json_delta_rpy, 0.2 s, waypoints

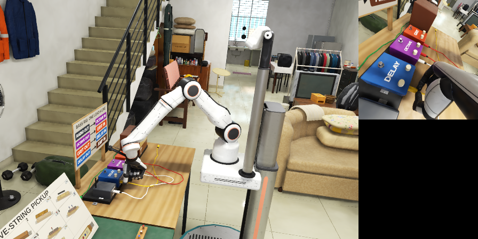R 585 206 38, 15 24 -96, -14 -96 -26, 0, tips 22 54 155, 26 76 156, 10 64 89, -14 61 80, -31 59 73. Base. Camera 131 1516 910, 13 -94 -33, -98 -16 6

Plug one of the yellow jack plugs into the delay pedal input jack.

{"arm": {"position": {"x": -2.0, "y": -0.3, "z": -2.0}, "rotation": {"roll": 0.0, "pitch": 0.0, "yaw": 0.3}, "thumb": {"thumb_x": 4.8, "thumb_y": 15.7, "thumb_z": -7.9}, "index": {"index_x": 3.1, "index_y": -15.3, "index_z": -8.0}, "middle": {"middle_x": 0.0, "middle_y": -0.4, "middle_z": 0.3}, "ring": {"ring_x": -0.2, "ring_y": -0.1, "ring_z": 0.2}, "little": {"little_x": 0.0, "little_y": 1.0, "little_z": -1.0}}, "base": {"forward": -0.3, "left": 0.0, "turn_left": 0.0}}
